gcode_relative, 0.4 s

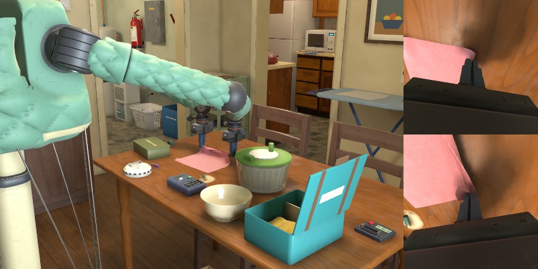R 892 -102 49, -3 0 -100, 100 -1 -3, 2. L 870 111 46, -3 0 -100, 100 0 -3, 3. Base. Camera -450 -1499 720, 61 74 -28, 77 -64 -1

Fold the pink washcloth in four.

T1 G91 G1 X-23.3 Y-1.5 Z6.2 A0.0 B-2.2 C-0.2 S3.0
T2 G91 G1 X-19.1 Y-0.3 Z4.8 A0.0 B-2.3 C0.1 S3.3
